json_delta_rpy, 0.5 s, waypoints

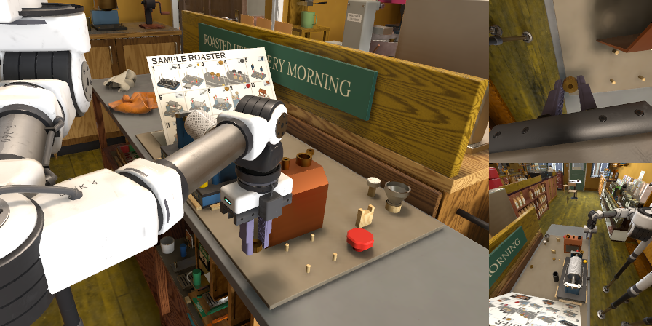R 538 -126 86, 0 0 -100, 93 38 0, 23. Base. Camera 395 -601 494, 22 86 -46, 97 -24 2

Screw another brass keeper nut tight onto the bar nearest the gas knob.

{"arm": {"position": {"x": 5.3, "y": 42.0, "z": 109.4}, "rotation": {"roll": -0.1, "pitch": 0.3, "yaw": 29.5}, "grip": 0.00}, "base": {"forward": -0.4, "left": -0.1, "turn_left": 0.0}}
